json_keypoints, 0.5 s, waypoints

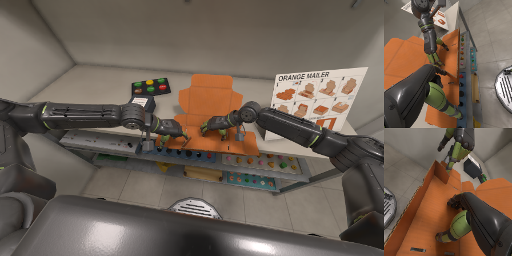R 444 -43 876, 2 1 -100, 16 99 1, 80, tips 16 -2 124, 21 93 126, 4 93 125, -13 95 122, -28 96 107. L 360 124 923, 0 0 -100, -50 87 0, 71, tips 15 12 123, 14 -104 124, 6 -43 74, -10 -40 66, -22 -39 60. Base. Head 8 54. Camera 92 11 1408, 59 8 -80, 14 -99 0
{"right": {"points": [442.1, -44.0, 996.2, 436.1, -92.6, 875.7, 452.2, 6.6, 876.8], "thumb": [15.8, -2.2, 123.9], "index": [20.6, 93.1, 125.6], "middle": [3.6, 93.4, 124.6], "ring": [-12.9, 95.3, 121.8], "little": [-27.6, 96.1, 106.6]}, "left": {"points": [360.8, 124.2, 1042.9, 337.8, 163.8, 923.0, 383.1, 84.9, 922.8], "thumb": [15.3, 12.4, 122.9], "index": [14.1, -103.7, 123.6], "middle": [6.2, -43.4, 74.2], "ring": [-10.1, -40.4, 66.4], "little": [-21.6, -39.1, 59.7]}, "base": [0.0, 0.0, 0.000], "head": [0.141, 0.935]}

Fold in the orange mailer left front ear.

{"right": {"points": [440.3, -45.8, 979.5, 433.1, -95.1, 859.7, 448.4, 2.4, 859.3], "thumb": [14.7, 0.1, 124.3], "index": [21.4, 94.0, 125.6], "middle": [4.3, 93.0, 125.1], "ring": [-12.9, 95.1, 121.8], "little": [-27.3, 96.3, 106.8]}, "left": {"points": [354.9, 117.0, 1040.2, 334.6, 156.1, 920.4, 374.7, 78.5, 920.1], "thumb": [15.4, 12.3, 122.9], "index": [15.8, -96.0, 125.5], "middle": [6.4, -43.4, 74.8], "ring": [-10.2, -40.5, 66.5], "little": [-21.0, -39.0, 58.9]}}
